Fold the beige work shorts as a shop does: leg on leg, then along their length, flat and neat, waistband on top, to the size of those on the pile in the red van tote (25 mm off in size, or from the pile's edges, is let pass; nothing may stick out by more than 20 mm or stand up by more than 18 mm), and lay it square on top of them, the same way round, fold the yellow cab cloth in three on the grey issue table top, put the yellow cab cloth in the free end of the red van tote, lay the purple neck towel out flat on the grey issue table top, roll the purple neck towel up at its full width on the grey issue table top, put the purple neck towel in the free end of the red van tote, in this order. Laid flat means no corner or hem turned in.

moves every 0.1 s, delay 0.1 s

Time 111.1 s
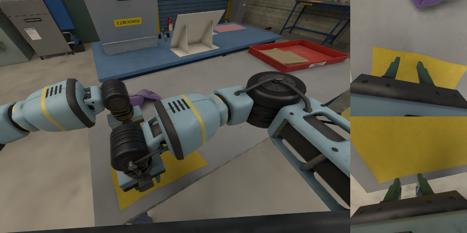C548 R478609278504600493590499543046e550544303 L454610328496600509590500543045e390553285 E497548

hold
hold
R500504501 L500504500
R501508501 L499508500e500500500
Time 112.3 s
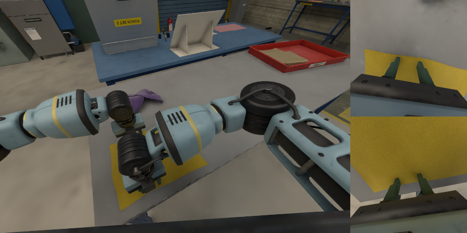C548 R478619280504600493590500543046e549549303 L453619328496600509590500543046e390557284 E497548

hold
L500503500500500500500
R501503500500500500497 L500503500500500500497
L501503500
R502503501499500500497 L501503500500500500497
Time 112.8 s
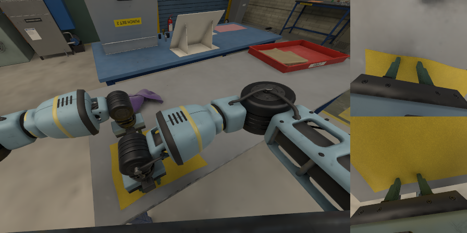C548 R478619280503600493590500543044e549549303 L453619328496599509590500543043e391557284 E497548

L502503501
R503503501500500499497 L502503501500500500497
R503503501 L502503501
R503503501500500500497 L501503501500500499497
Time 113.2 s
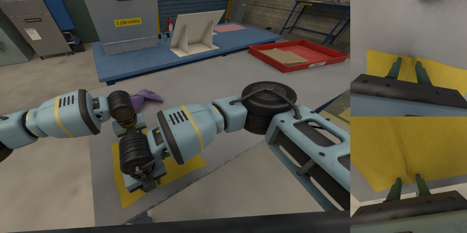C548 R478619280503600493590500543038e550549303 L454619328495599509590500543038e391557285 E497548

R503503502 L502503501
R503502502499500499497 L502503501500500500497
R503502501 L502503501
R503502501500500500497 L502503501500500500497
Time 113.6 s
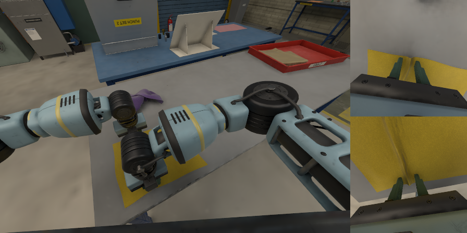C548 R479619281503600493590500543032e551549303 L455619329495599509591500542032e392557285 E497548

L502502501
R503502501500500500497 L502502501500500500497
L502502501
R503502501499500499497 L502502501500500499497
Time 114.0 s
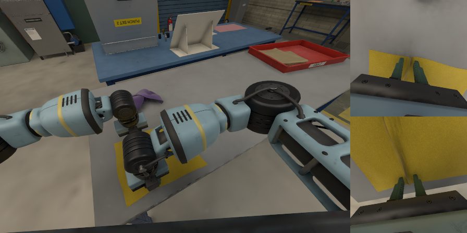C548 R480619281503600493590500543026e552549303 L456619329495599509591500542026e393557286 E497548

R503502501 L502502501
R503502501500500500497 L501502501500499500497
R503502501 L502502501
R503502502500500499497 L502502501500500500497
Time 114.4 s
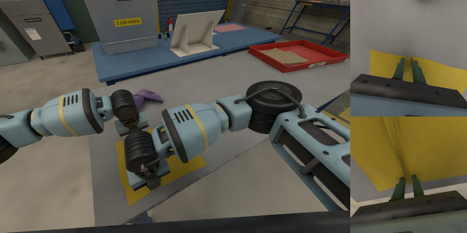C548 R481619281503600493590500543020e553549303 L456619329496599509590500543021e393557286 E497548

L502502501
R502502501500500500497 L502502501500500500497
R503502501 L502502501
R503502501499501500497 L502502501500500500497
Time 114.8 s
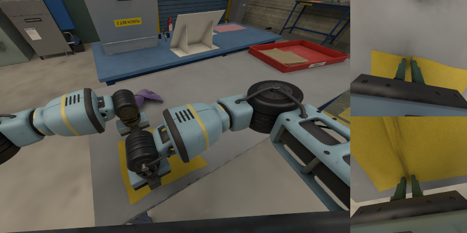C548 R482619282503600493590500543014e553549303 L457619330495599509590500543015e394557286 E497548

hold
R501502500500500499497 L500502500500500500497
hold
R500502500500500500497 L500502500500500500497
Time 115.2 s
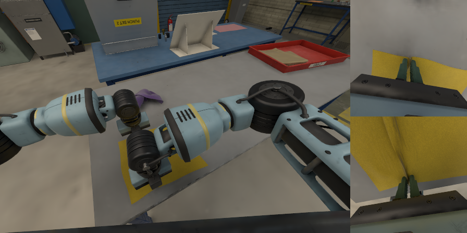C548 R482619282503600493590500543008e554549303 L458619330495599509590500543010e395558287 E497548

hold
L500502500499500500497
R501501500500500499497 L499501500
R501497500499500500500 L499497500
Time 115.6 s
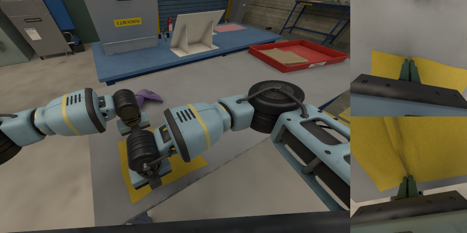C548 R482619282503600493590500543003e554549303 L458619330496600509591500542003e395558287 E497548

R501492500499500501500 L500492501500500501500
R501488501499500502505 L502487501500500502500
R502486501499500502500 L503485501499500502505e505489505
R503485502499500503500 L503486501498499503500
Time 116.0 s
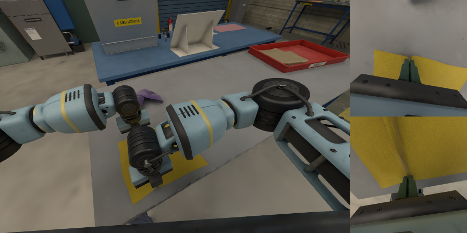C548 R482615282501600492590502543003e555548303 L458615330494599508591502542003e395556287 E497548

R504485502498500503500 L503486502498499504500
R505486502497500504500 L505486503498500504500
R506487503498500504500 L506486504498500504500
R507489503498500504500 L507489503498500505500
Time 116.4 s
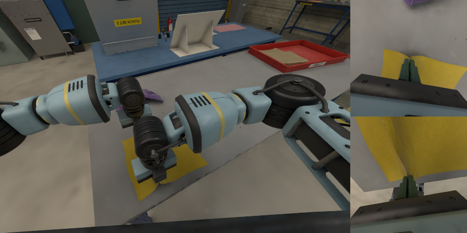C548 R484609283496599489590508543003e561546304 L460609331489599505590508543003e399552290 E497548

R507491503498500504500 L507491503498500504500
R507493503498500503500 L507493503498500503500
R505495503499500502500 L505495503499500503500
R503498502499500501500 L503498502
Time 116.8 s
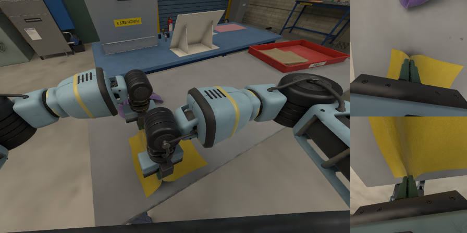C548 R487605284491599487590514542003e568545303 L463605332483599503589514542003e405550293 E497548

hold
R500500500 L500500500
Re499497500
hold
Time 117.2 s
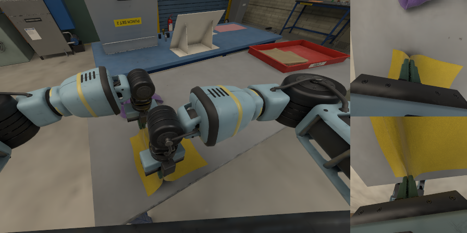C548 R488605285490599486589515542003e569545303 L463605332482598503589515542003e407549294 E497548

hold
hold
B501499500
B503494500
B506486500
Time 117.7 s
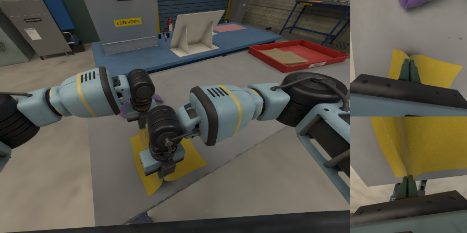C548 R488605285490599486589515542003e569544304 L463605332482598503589515542003e407549294 E497548

R501500500500500501500 B508478500
R502500501 B511473500
B513469500
B514467500
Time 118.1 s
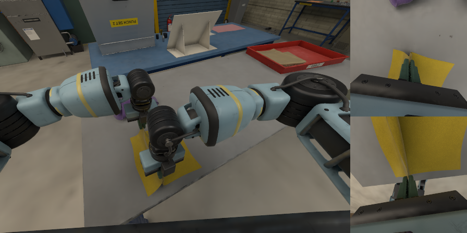C548 R488605285490599486589515542003e569544304 L463605332482598503589515542003e407549294 E497548

B514468500
B513471500
B510475500
B508480500
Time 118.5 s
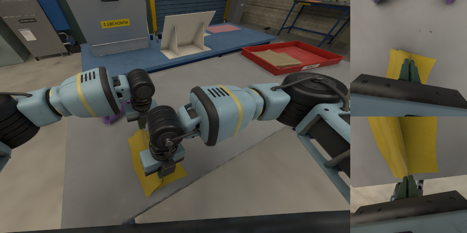C548 R488605285490599486589515542003e569544303 L463605332482598503589515542003e406549293 E497548

B505487500
hold
hold
hold
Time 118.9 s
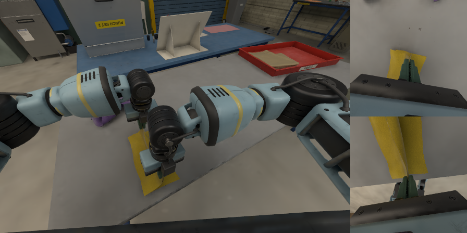C548 R488605285490598486589515542003e569544303 L463605332482598503589515542003e406549293 E497548

B500499500
hold
hold
hold
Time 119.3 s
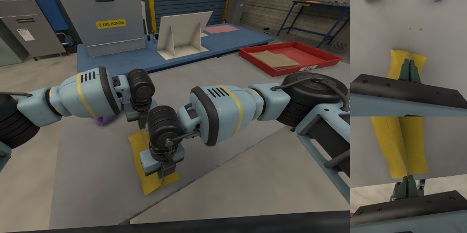C548 R488605285490599486589515542003e569544303 L463605332482598503589515542003e407549294 E497548

hold
hold
hold
R502501501499500502500 L502501501499500502500
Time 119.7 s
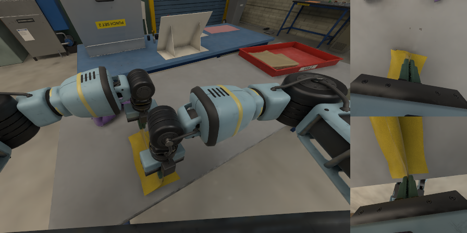C548 R488605285490599486589515542003e569544303 L463605332482598503589515542003e407549294 E497548

R503502502498500505500 L503502501498500505500
R506504503497500507500 L504504502497500507500
R507505503496500508500 L505505503496500508500
R506506503495500509500 L506506503496500509500
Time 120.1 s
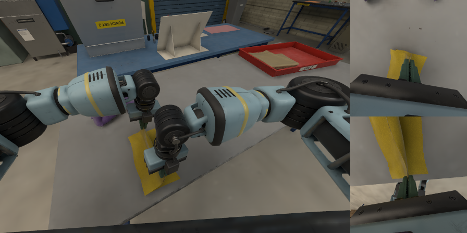C548 R489606285484597484588521542003e575547303 L464606333476597500588521542003e411549295 E497548

R506506504495500509500 L506506503496500510500e528495507
R507507504495500510500 L505507503496500510500e529491507
R507508503495500510500 L506508504496500510500e531494506
R506510502495500509500 L506510503495500510500e532498504
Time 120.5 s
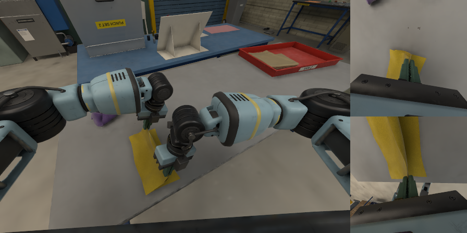C548 R492609287471593477584536540003e585553300 L467609334463593494584536540003e423547298 E497548

R505510503496500509500 L505509503496500509500e531498503
R504510503496500508500 L504509503497500508500e527501501
R504510502496500508500 L504510502497500507500e525506500
R503508501497500506500 L504509501497500506500
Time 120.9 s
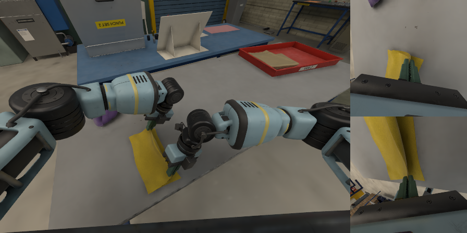C548 R494613288459587472579549537003e593560295 L469613336451586488578550538003e436547299 E497548

R503507501498501505500 L503506501498500504500
L501503501499501502500
L500501500
L500500500500500500500
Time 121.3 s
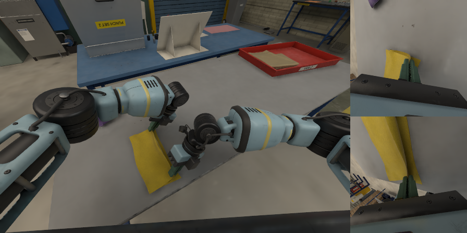C548 R496616289452582469575556535003e597564292 L470616336445582485575556535003e442550298 E497548

L500500500
hold
hold
hold
R501500500499499502500 L501500501499500502500
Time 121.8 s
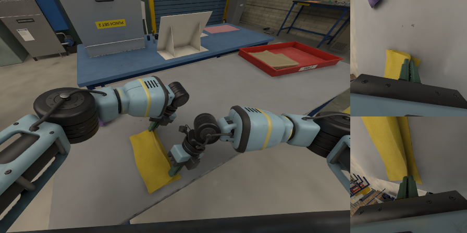C548 R496616289453583469575556535003e597563292 L470616336445582485575556535003e443550298 E497548

R502500501497499505500 L502500502498500504500
R503500501496500507500 L504500502498500506500
R503500501497501507500 L504500502498500506500
R503500501497500506500 L503500502498500505500
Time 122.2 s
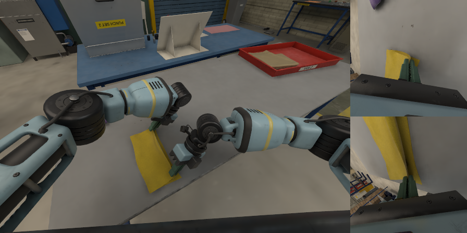C548 R496616289448578466571562534003e600566290 L471616336441579483572560534003e448551298 E497548

R502500501497500505500 L502499502498500505500
R501500501
R501500500500500501500
R500500500
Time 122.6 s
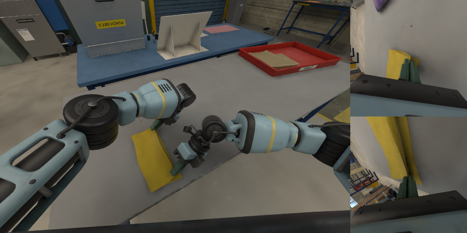C548 R497616289442573464567568531003e603568288 L472616337436575481568566532003e455553296 E497548

hold
hold
hold
R500500500500500500521 L500500500500500499521
hold
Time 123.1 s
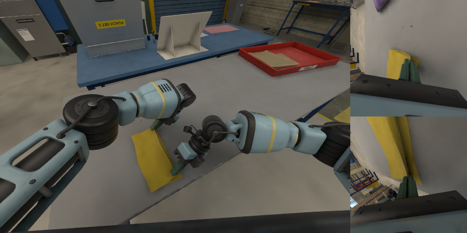C548 R497616289442573464567568532003e603568288 L472616337436575481568566532003e455553296 E497548

R500499500 L501499501
R501498500 L501499501500500499500
R502498501 L501498501501500499500
R502498501 L502498501501500498500
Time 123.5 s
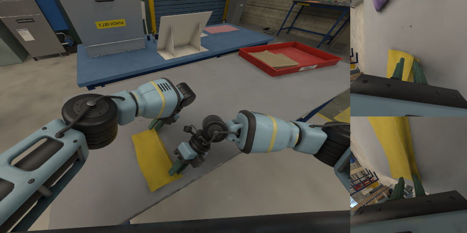C548 R498616289442573464567568532024e603568288 L473616337438576482569565533024e454552296 E497548

R504496502500500499500 L505497502501500496500
R507494503501500498500 L506495503502500495500
R509492505501500498500 L507492504503500495500
R509491505501500498500 L508491503503500495500
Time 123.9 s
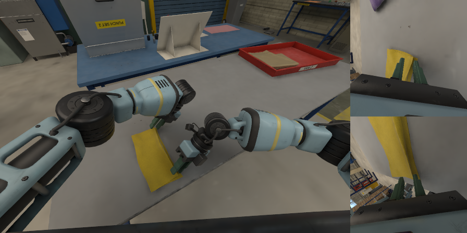C548 R500614290444575465568566532024e604566288 L475614338442580484573560534024e452551297 E497548

R509490504502500496500 L506491503503500494500
R508490503503500494500 L504491502503500493500
R507489503504500492500 L502489501504500492500
R506488502504500491500 L500487500504500491500
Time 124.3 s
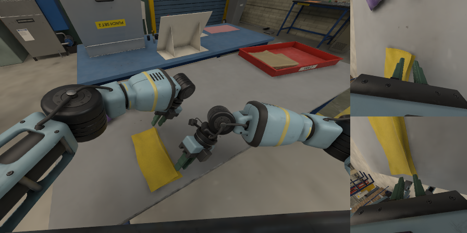C548 R504609292449579467572560534024e606562288 L477610339450586488578551537024e448547298 E497548

R506486502505500490500 L499485500504500490500
R506485502505500489500e492476510 L498484500504500490500e472485501
R506483501505500489500 L497483499505500490500
R505483500505499490500 L495482499504500491500
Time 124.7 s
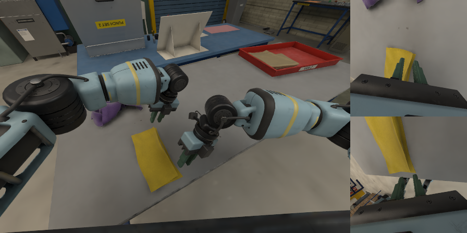C548 R506603293462588473580546537024e603554292 L477603339463593494584537540024e437542299 E497548

R503489500503499494500 L497488499502500494500
R501496501501500498500
hold
L500500500
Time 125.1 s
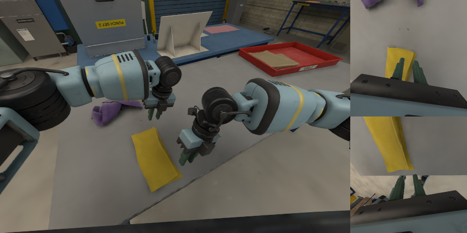C548 R507599293469592476583539539024e601548294 L476599339470595497587529541024e429539299 E497548

R498500500500501500540 L497500500500500500500
R493500501501507498540 L488498501501501498500
R488501502502514495540 L478495501502502496500
R485501503502518494540 L473494502502502496500
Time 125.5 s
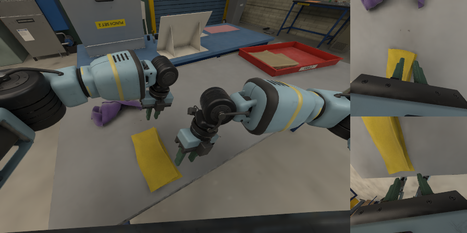C548 R505599293469593480587537534052e600547294 L472598339471596498587527540024e426539299 E497548

R484501503502519494540 L474494502501502496500
R486501504502519495537 L476494502501503495500
R487501505502518495500 L477494501502503495500e471495491
R487501505502518494500 L478494500502502496500
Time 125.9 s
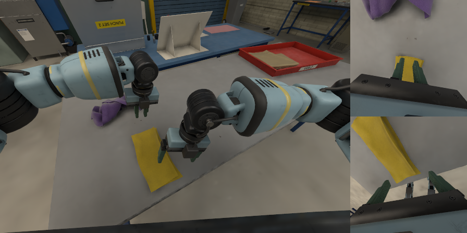C548 R499599295473596490596528509109e592545298 L461596340478598501591520537024e413538296 E497548

R487501505503518494500 L480493500502502496500
R487501506503519494500e477490507 L483494500502502496500
R488501506502519494500e477490506 L486493499501502496500
R489501506502518495500 L489493497501503496500
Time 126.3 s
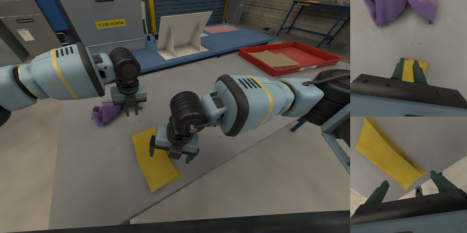C548 R494600297480598500597519483110e583541301 L453593340484599505593513535024e402536292 E497548

R489501507502518495500 L492493496501504496500
R489502507501518496500 L493493496501504497500
R488503508499517497500 L493492497501504498500
R487504509498517497500 L494492497500504498500
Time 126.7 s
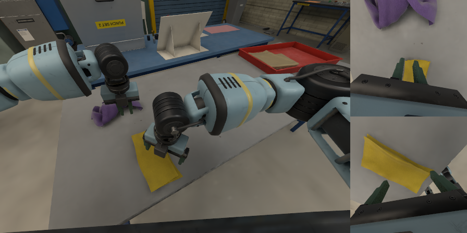C548 R489601300488599506590514458110e573539303 L450590339489599507595508530024e396536289 E497548

R486505509498517497500 L495492497500504498500
R486506509498517498500 L495491497500504498500
R486507509498517498500 L496491497500504498500
R487507509498518497500 L496491497501504498500
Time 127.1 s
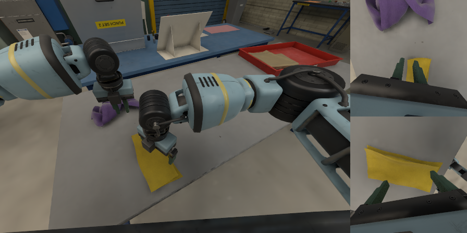C548 R483603304493600504576508436110e565541304 L447586338493599508597505524024e392535286 E497548

R488508509498518497500 L496492497501504498500
R490509508498517498500 L496493497500504498500
R492509506498516498500 L496495497500504498500
R495509504498516498500 L496496497500504498500
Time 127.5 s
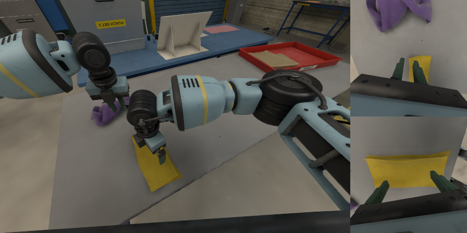C548 R478607308498600502557503418110e557543304 L446583336496599509598502518024e389534284 E497548

R497510502499515498500 L495496497501504499500
R501512502499509499500 L494497497501503499500
R503513502e501503500 L494498497500502499500
R506514503 L494500497499502500500
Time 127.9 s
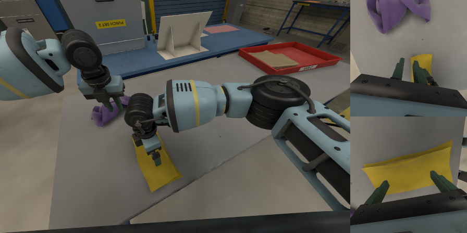C548 R478611309500600500543500410110e554546303 L443581335499599511599500513024e385534282 E497548

R506514503 L493500497
R507511503 L493499497500501500500e494497495
R507507504 L493499497500501500500e495495495
R508503504 L493499497500502500500e495498495
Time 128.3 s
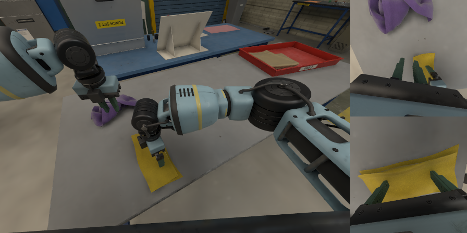C548 R480616310500600500543500410110e556547303 L441580333499599510599500511024e383533280 E497548

R508501504 L493498498
R509504503 L492502497
R508502504 L492500497500501500500
R506502503 L492499497500502500500
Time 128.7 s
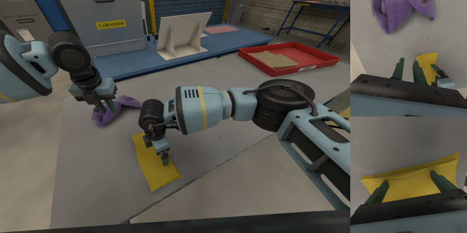C548 R484618312500600500543500410110e559548304 L437582333499599510600500509024e380534278 E497548

R505503502 L492499497
R504504502 L491499498500501500500
R503505502 L491500498500501500500
R502505501 L491500498500502500500
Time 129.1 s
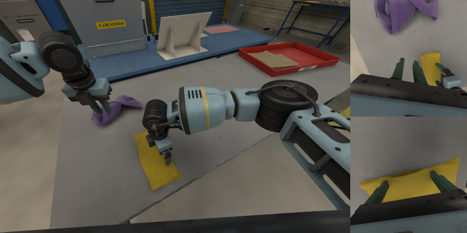C548 R486620313500600500543500410110e561549304 L434581332499599510600500507024e378534276 E497548

L491500497
R501504501 L491500498500501500500
L491500498500501500500
R501504500 L491500498500502500500
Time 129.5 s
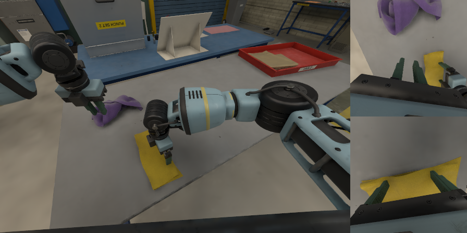C548 R486620314500600500543500410110e561549304 L430581331500599511600500505024e375535273 E497548

L491500498
hold
hold
L500500501
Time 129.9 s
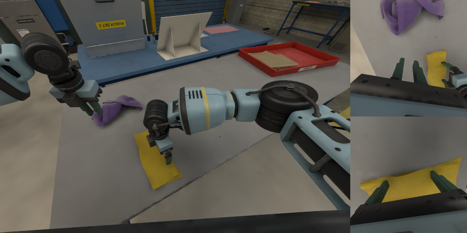C548 R486620313500600500543500410110e561549304 L427581330500599511600500503024e373535271 E497548

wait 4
L500500501
hold
L500500501
hold
hold
R501498500500500500490
R501491500500500500490
R500484500500500500490
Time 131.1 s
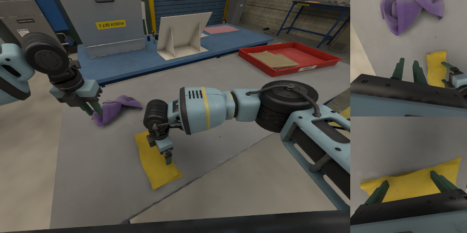C548 R486620313500600500543500410105e561549304 L427581330500599510600500503024e373535271 E497548

R500480499500500499460
R500479499500500500460
R499479498500500500465
R500480496
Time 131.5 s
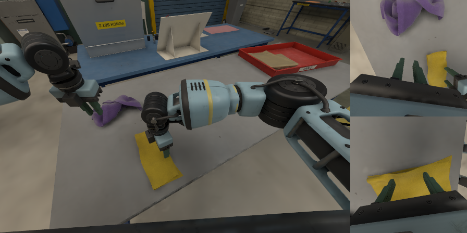C548 R486612313500600500543500410067e562545304 L427581330500599511600500503024e373535271 E497548

R500482492
R501484487
R501485483
R501487478
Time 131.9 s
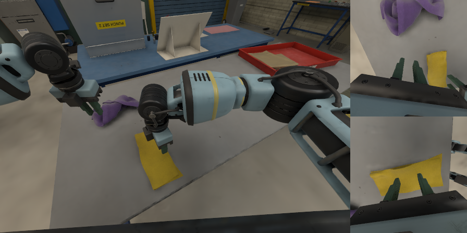C548 R486604310500600500543500410046e563541304 L427581330500599510600500503024e373535271 E497548

R502488476
R502491475
R501493476
R500496478
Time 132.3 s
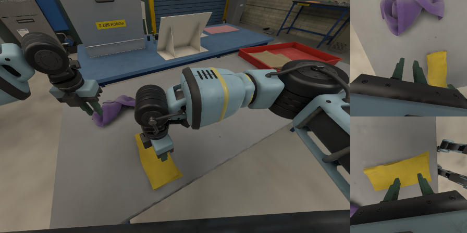C548 R487599300500600500543500410046e563538304 L427581330500599510600500503024e373535271 E497548

R500497482
R501499490
hold
R500500500
